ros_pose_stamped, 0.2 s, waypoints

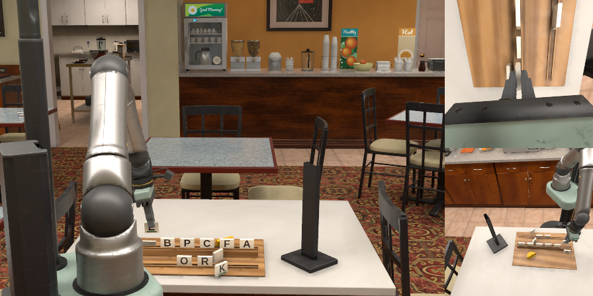R 301 448 114, 15 -7 -99, -45 -89 -1, 8. Base. Camera -280 -1152 729, 45 87 -22, 89 -46 -1
pose: {position: {x: 0.3009, y: 0.4481, z: 0.1138}, orientation: {x: 0.969, y: -0.232, z: 0.084, w: 0.017}}
gripper: {position: 0.0078}
base: {forward: 0.0000, left: 0.0000, turn_left: 0.000}

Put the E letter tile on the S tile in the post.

pose: {position: {x: 0.3264, y: 0.4318, z: 0.1360}, orientation: {x: 0.983, y: -0.165, z: 0.084, w: 0.013}}
gripper: {position: 0.0000}
base: {forward: -0.0001, left: 0.0000, turn_left: 0.000}
